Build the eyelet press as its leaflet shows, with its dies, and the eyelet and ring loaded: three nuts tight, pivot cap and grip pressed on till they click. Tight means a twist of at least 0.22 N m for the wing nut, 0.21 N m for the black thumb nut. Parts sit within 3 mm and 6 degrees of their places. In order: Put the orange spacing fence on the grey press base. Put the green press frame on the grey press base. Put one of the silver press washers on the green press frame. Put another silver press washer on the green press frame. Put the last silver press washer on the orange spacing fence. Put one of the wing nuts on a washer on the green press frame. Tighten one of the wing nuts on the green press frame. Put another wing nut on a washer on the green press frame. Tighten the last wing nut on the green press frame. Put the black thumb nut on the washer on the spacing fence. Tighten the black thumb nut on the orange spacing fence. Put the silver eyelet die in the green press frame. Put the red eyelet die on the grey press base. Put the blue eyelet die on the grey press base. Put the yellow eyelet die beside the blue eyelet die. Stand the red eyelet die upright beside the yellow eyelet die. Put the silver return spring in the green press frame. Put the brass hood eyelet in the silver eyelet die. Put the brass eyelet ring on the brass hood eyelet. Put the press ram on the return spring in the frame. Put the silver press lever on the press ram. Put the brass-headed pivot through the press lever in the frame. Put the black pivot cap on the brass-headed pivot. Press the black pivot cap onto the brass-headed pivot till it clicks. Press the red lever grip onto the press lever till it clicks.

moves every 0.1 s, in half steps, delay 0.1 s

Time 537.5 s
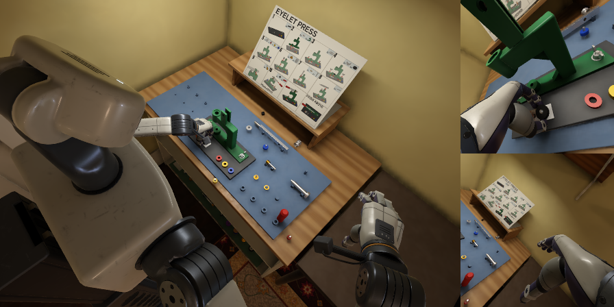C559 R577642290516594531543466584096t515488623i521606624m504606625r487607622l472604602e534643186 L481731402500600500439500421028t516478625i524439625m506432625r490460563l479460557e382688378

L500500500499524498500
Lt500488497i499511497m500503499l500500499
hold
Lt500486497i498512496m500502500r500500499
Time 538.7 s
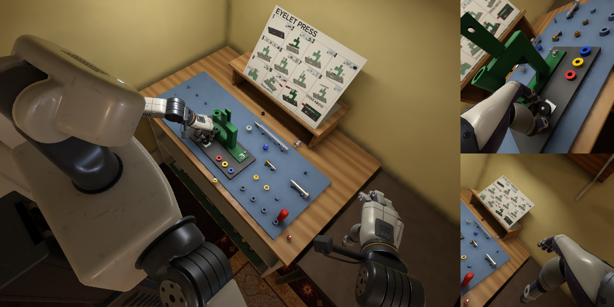C559 R577642290516594531542466584096t515488623i521606624m504606625r487607622l472604602e534643186 L481731403499600500404499473021t523475624i523437627m506441622r490459560l479459554e376671395

Lt489475492i497520493
Lt488474491i498519493m500502499r500499499
Lt495481495i498515495m500501500r500500499
Lt497494499i500505499m501500500r500501500
Lt500501500i500499500m500498501
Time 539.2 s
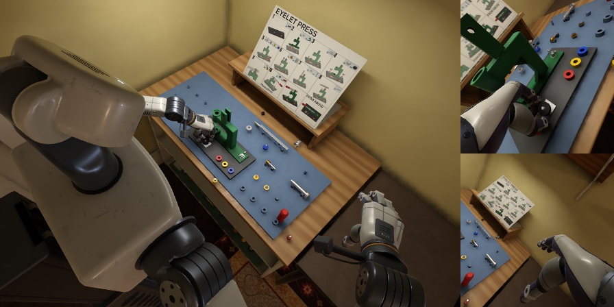C559 R577642290516594531542466584096t515488623i521606624m504606625r487607622l472604602e534643186 L481731403500600500403500477020t524475624i523437627m506444621r490458558l478459553e376670396

Lt500504500i501497500m500495501r500500501
Lt501506500i501495500m500494501
Lt497511500i500487498m500488502r500500502l500500502
Lt493509500i500488497m500488502r500500503
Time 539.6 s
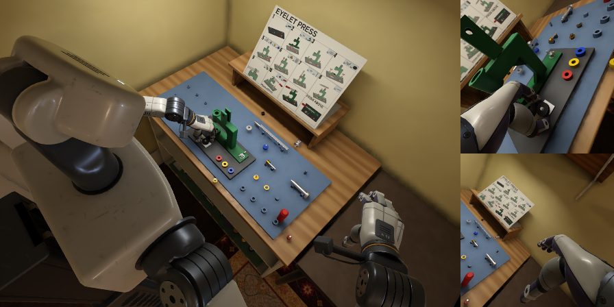C559 R577642289516594531543466584096t515488623i521606624m504606625r487607622l472604602e534643186 L481731402500600500402500478029t524479624i523432627m506438622r490458559l478459553e376670396

Lt493503500i501488497m500490502r500499503l501502503
L501500502500496500500t495496500r500500503l501502503
L500500500500478500500i501501500m500498501l501501503
L500500500500456500500i500505501m500499501r500500502l500500502
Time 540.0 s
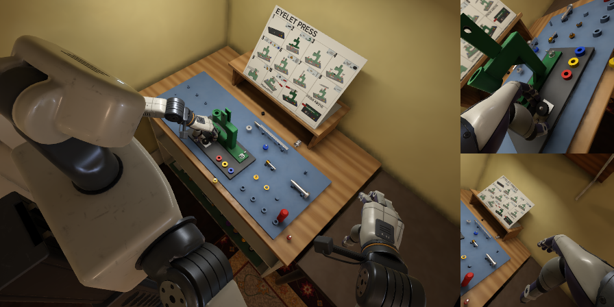C559 R577642290516594531543466584096t515488623i521606624m504606625r487607622l472604602e534643186 L481731402500600499403500476045t516483624i524420624m506427624r490458563l479461557e376670396

L499500498502442499500t499497500r500500502
L499500503503438501500t500496500i500500501m499500500r500502502l500500502
L499500507503436501500t501487498i499503500m499504499r500501500l500499500
L501500506500436500500t500501500i500502501m500497501r500501501l500500501
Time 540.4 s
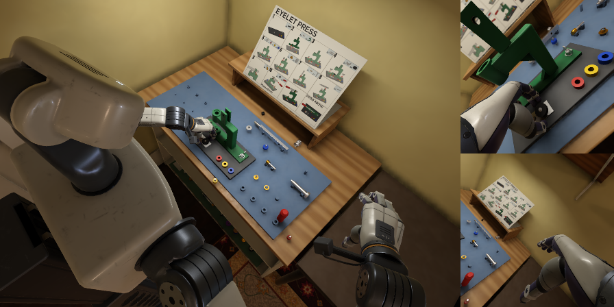C559 R577642289516594531542465584096t515488623i521606624m504606625r487607622l472604602e534643186 L481731401500600500418500442037t515479624i524424625m507430624r490459565l479461559e376679387

L501500502500438500500m500495501e537554449
L502500499501438502500t500506501m500496501
L502500499501438502500
L501500497500442500500t500501500
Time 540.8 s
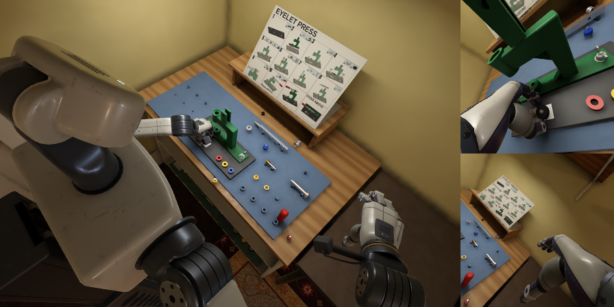C559 R577642290516594531543466584096t515488623i521606624m504606625r487607622l472604602e534643186 L481731402500600500449500414040t515481624i524426626m506426625r490460566l479461560e383689377

L499502498500462500500t500499500
L500502500501484502500
hold
Lr499500500
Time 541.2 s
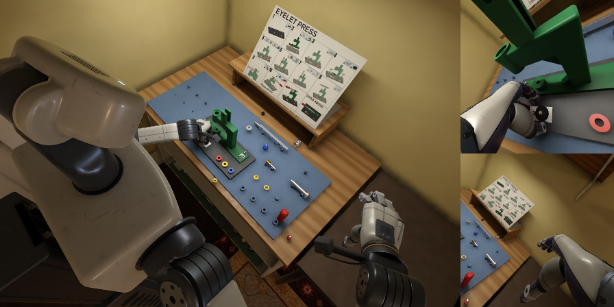C559 R577642289516594531543466584096t515488623i521606624m504606625r487607622l472604602e534643186 L481731402500600500470500405041t515482625i524426626m506426625r490460566l479461560e390695370

hold
Li500506500m500505500
hold
Li500507500m500501500
Li500507500r501500500
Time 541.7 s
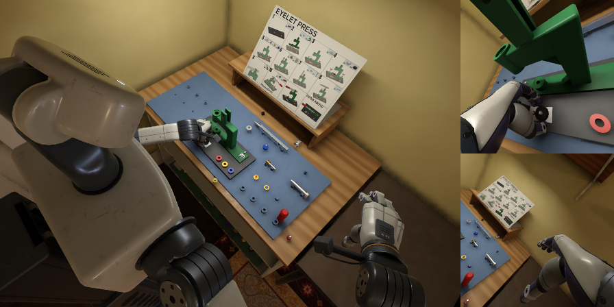C559 R577642290516594531542466584096t515488623i521606624m504606625r487607622l472604602e534643186 L481731402500600500470500405039t515482625i524429626m506427626r490460566l478461560e390696370

Li500507500
Li500507500
Li500507500
Lt501491499i499505499m500504499
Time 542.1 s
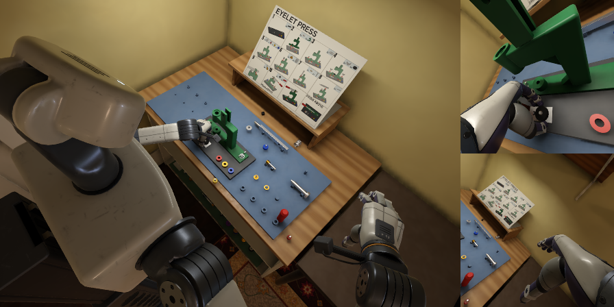C559 R577642290516594531543466584096t515488623i521606624m504606625r487607622l472604602e534643186 L481731402500600500469500405035t515482625i524438626m506427626r490460566l478461560e390696370

Lt501490499i499504498r500500498l500499499
L499502498t501488498i499505498m500505499l500499498
L500502500500508500500r500500498
L500502500500522500500t501490498l501500498
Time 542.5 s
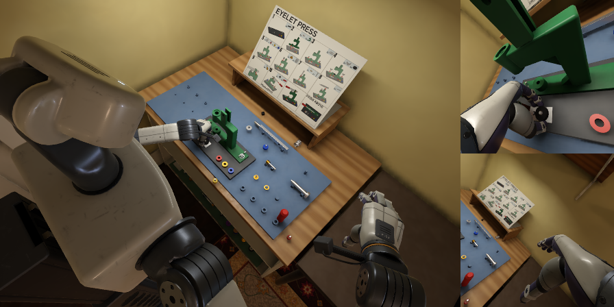C559 R577642289516594531543466584096t515488623i521606624m504606625r487607622l472604602e534643186 L481731402500600500469500405031t514480625i524439626m506429625r491460565l478460559e390696370

L499502503500532500500t501490498i499505498r499500499
L499502503500538500500t501489498i499506498m500503499r499500498
L501502502498538501500t501488498i499507498l500500499
L501502502498538501500t500487498i499508498m500502500e469464539
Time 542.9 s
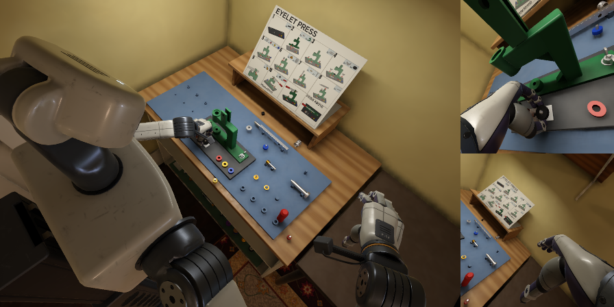C559 R577642290516594531542466584096t515488623i521606624m504606625r487607622l472604602e534643186 L481731402500600501452501412028t515479624i524439626m506432624r490460563l479460557e385692374

L501502502500538500500m500503499r500499499
L499502503500540500500t499486497i498510497r500499499l500500499
L500502500497532499500t499484496i498512496m500505499
L500502500t501484496i498513496r500499499
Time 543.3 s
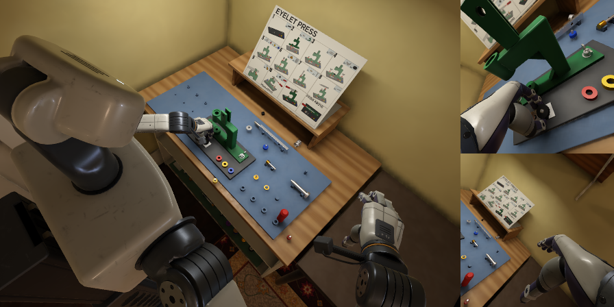C559 R577642290516594531542466584096t515488623i521606624m504606625r487607622l472604602e534643186 L481731402500600501429500429024t515476624i524439626m506435623r490459561l478460556e380685381

hold
Lt500483496i497515495m500502499r500500499l501499499
Lt500482496m500502499r500500499
L501502497500506500500t501480495i497516494m500503499
L502502499500530500500
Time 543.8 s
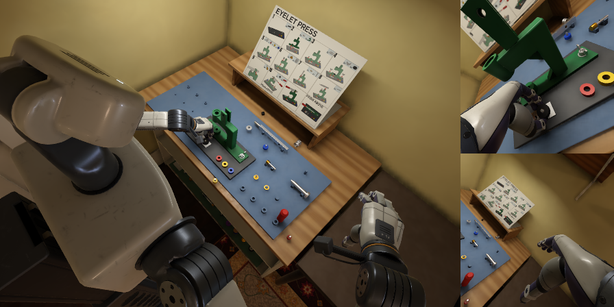C559 R577642290516594531543466584096t515488623i521606624m504606625r487607622l472604602e534643186 L481731402500600500426500432022t515475624i524439626m506438623r490459560l479460555e379683383

L502502499500556500500t501478494i498517494m499504499r500500499l500500499
L502504499500574500500t501477493i497518493m499504498r500500498
L501504497498574501500
L500504496498550501500t496477492i497520492l500500499
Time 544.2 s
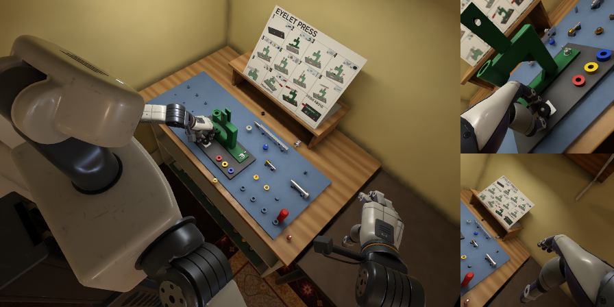C559 R577642290516594531542466584096t515488623i521606624m504606625r487607622l472604602e534643186 L481731403500600500409500458020t519475624i524438627m506442622r490458559l478459554e376675391

L500504496499524498500t493476492i498522492m500501500r500499499
Lt490474492m500502500l500499499
L499504494499504498500t488473490i498521492m500502499
hold
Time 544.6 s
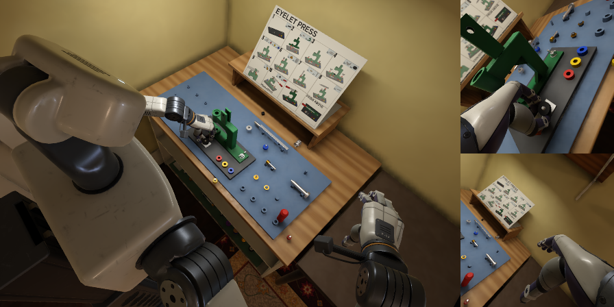C559 R577642290516594531543466584096t515488623i521606624m504606625r487607622l472604602e534643186 L481731403500600500403500477020t524475624i523437627m505443621r490458558l478459553e376669396

Lt495486497i499511497
Lt500501500i499500500m500499501l500501500
Lt500502500i499498500m500496501
Lt500505500i500496500m500494501
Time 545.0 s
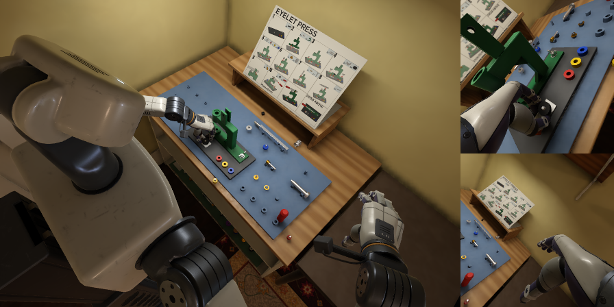C559 R577642290516594531542466584096t515488623i521606624m504606625r487607622l472604602e534643186 L481731403500600500403500477020t525475624i522436627m505444621r490458558l478459552e376669396

Lt498510500i500486499m500487502r500500502l500500502
Lt494510500i501487498m500488503r500502503
Lt492507500i501489497m501490503r500501503l501501505
Lt494498500m501494502
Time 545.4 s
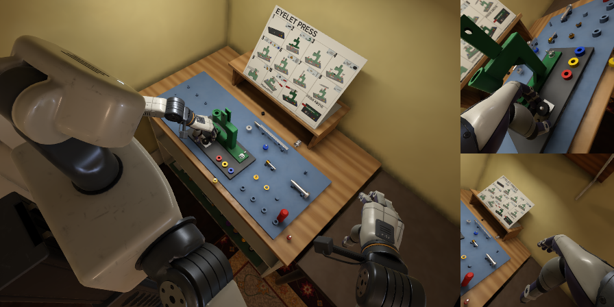C559 R577642289516594531543466584096t515488623i521606624m504606625r487607622l472604602e534643186 L481731402500600500402500479042t521484624i523424626m505431624r490459560l478459554e376669396

L502500499500488500500t496496500i501502500r500500502l501501504
L499500498500466500500i500504501r500500502
L499500498500448500500t499497500m500499500r500500502
L498500501500438500500r500500502l500500501
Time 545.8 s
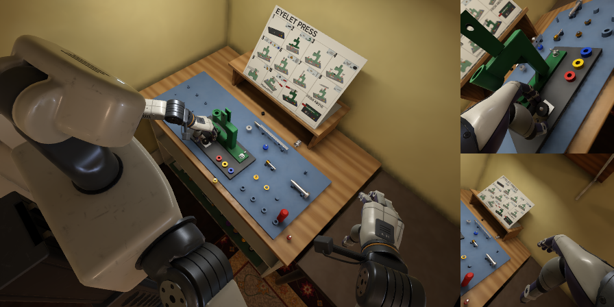C559 R577642290516594531543466584096t515488623i521606624m504606625r487607622l472604602e534643186 L481731402500600499406500465041t515482624i524424625m507427625r490459563l479461559e376672394

L500500504502436499500i500501500m499498500r500500502
L500502504503436501500m499496501
L500502504501438502500r500501501
L503500501499438503500m499496501r500501501e542554450
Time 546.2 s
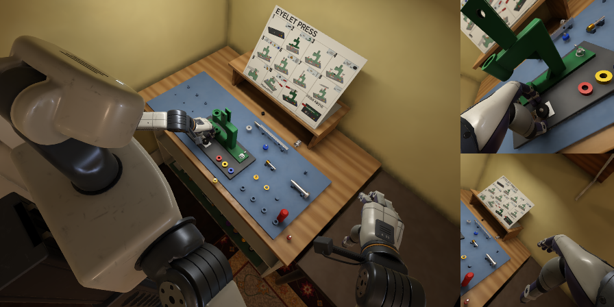C559 R577642290516594531542466584096t515488623i521606624m504606625r487607622l472604602e534643186 L480731402501600500429501430039t515481624i524425625m506427625r490459565l478461559e378683383

L501500497500438500500
L501500497501438502500m500500501r500500501
L499502498501452502500m501501500
L502500499501474502500
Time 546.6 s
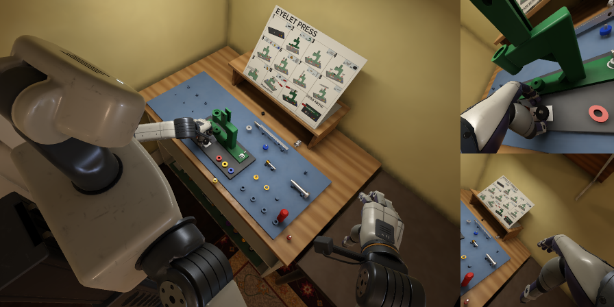C559 R577642289516594531543466584096t515488623i521606624m504606625r487607622l472604602e534643186 L480731402501600500463500407041t515481624i524425625m506424626r490460566l478461559e386693373

hold
hold
L500502500500500500500
Li500504500m500505500
Lt501500500
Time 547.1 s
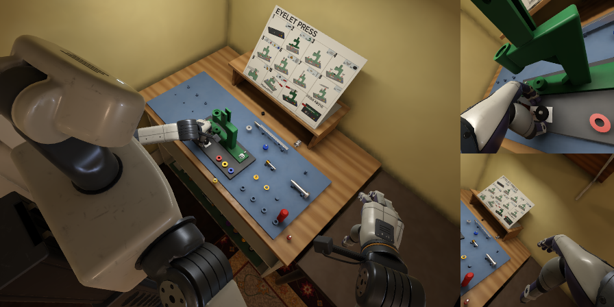C559 R577642290516594531542466584096t515488623i521606624m504606625r487607622l472604602e534643186 L481731402500600500469500405041t515481624i524425625m507425625r490460566l478461559e390695370

Li500504500m500502500
Li500504500m500499499
Li500504500
Lt500499500i500504500
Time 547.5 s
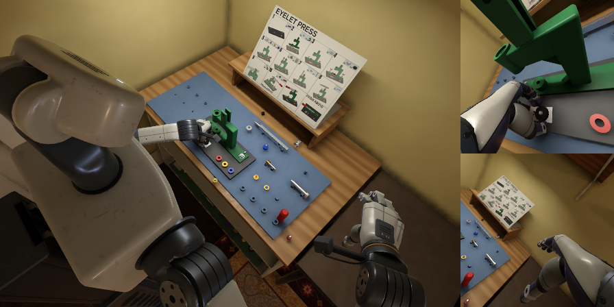C559 R577642290516594531543466584096t515488623i521606624m504606625r487607622l472604602e534643186 L481731402500600500470500405038t515482624i524430625m507427626r490460566l478461559e390695370

Li500504500
Li500504500
Li500504500
Li500504500
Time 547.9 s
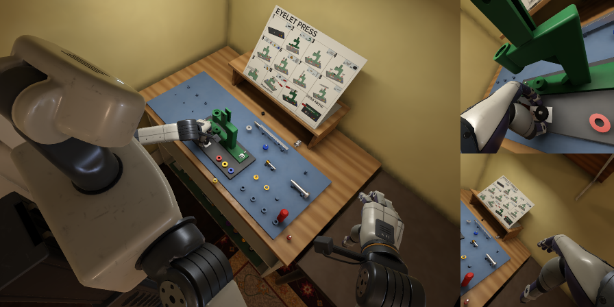C559 R577642290516594531543466584096t515488623i521606624m504606625r487607622l472604602e534643186 L481731402500600500469500405036t515482624i524435625m507426625r490460566l478461559e390695370

Li500504500
Lt501493499i500502499m499502499
Lt501491499i499502499m499503500r500500498l501500499
Lt501491499i499502499m500503500r500500497l501500498
L500500500500502500500
L501502502500514500500i500503499l500500498
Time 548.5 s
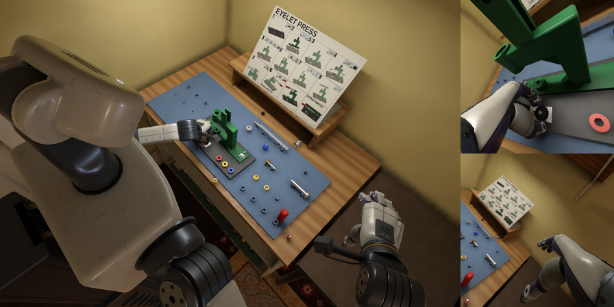C559 R577642289516594531543466584096t515488623i521606624m504606625r487607622l472604602e534643186 L481731402500600500469500405032t515480624i523438625m506427625r490460565l479461558e390695370

L499502503500528500500m500503499
L499502503500536500500t501492499r500499499
L499500503498538501500t500490498i500504499m500503499
L501500502498538501500t500490498i499505499m500503500r500499499e470466541
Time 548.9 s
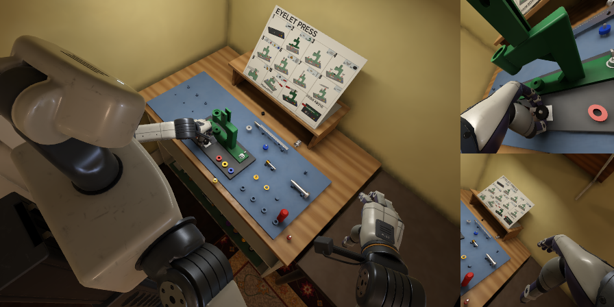C559 R577642289516594531542466584096t515488623i521606624m504606625r487607622l472604602e534643186 L481731402500600501458501409030t516479624i524439625m507429624r490460563l479461557e386692373

L502500504499538498500t499490498i499506499l500499499
L501502502499538498500t499489498i499508499m500503500r500500499
L503502501499536498500t500487497i499508498m500503499
L502502499500524500500t501486497i499510497m499504499r500500498l500500499
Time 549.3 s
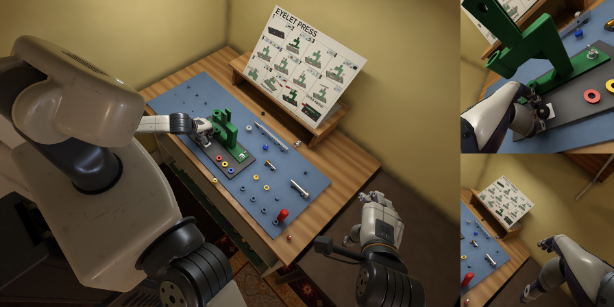C559 R577642290516594531542466584096t515488623i521606624m504606625r487607622l472604602e534643186 L480731402500600500434500425026t515476624i523439625m507433624r490459562l479460556e380686381

Lt501485497i499511497m499504499
Li498512496l500500499
Lt501483496i498513496m500503499
Lt501481495i498515495m500503499r499500499
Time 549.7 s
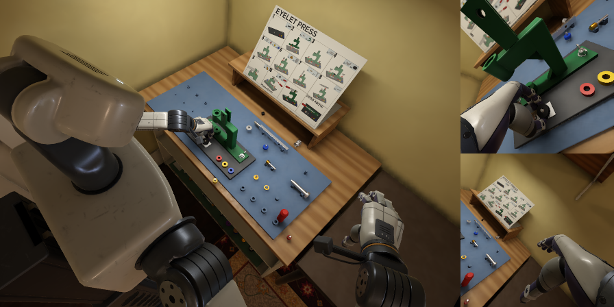C559 R577642290516594531542466584096t515488623i521606624m504606625r487607622l472604602e534643186 L481731402500600500426501432022t515475624i524438626m506438623r490459560l478460555e379683383

L502502499498516501500t501480495i498516495m500504499l501500499
L502502499498544501500t501479494
L502504499498568501500t501478494i497517494r500499499
L503504497500576500500t502478493i497519493m500503499
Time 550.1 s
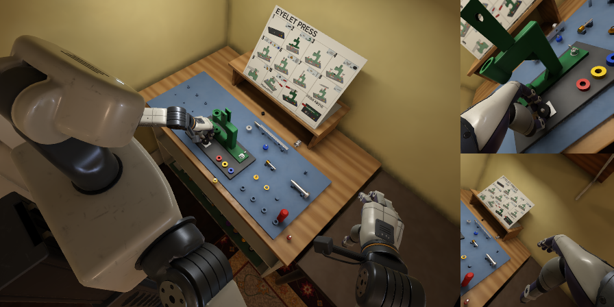C559 R577642290516594531542466584096t515488623i521606624m504606625r487607622l472604602e534643186 L481731403500600500415500447019t516474624i524438626m506441622r490459559l479460554e377680387

L501504497499564498500t499476493r500499499l500499499
L500506496499536498500t495474492i497521492m500503499
L499506494t491472491r500500499
Lt489471490
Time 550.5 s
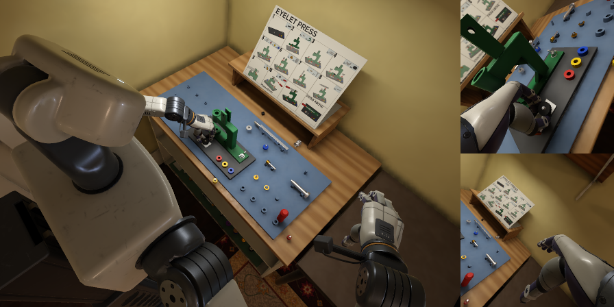C559 R577642290516594531543466584096t515488623i521606624m504606625r487607622l472604602e534643186 L481731403500600500403500477019t524475625i522437627m506444621r490458559l478459553e376669396

Li498523491m500501499r500500499l500500499
Lt496478494i499519494
Lt497492498i500506498m500501500l501500500
Lt500501500i501499500m500498501r500500501l500500501
Lt500504500i500497500m500496501
Lt500506500i500495500m500494501
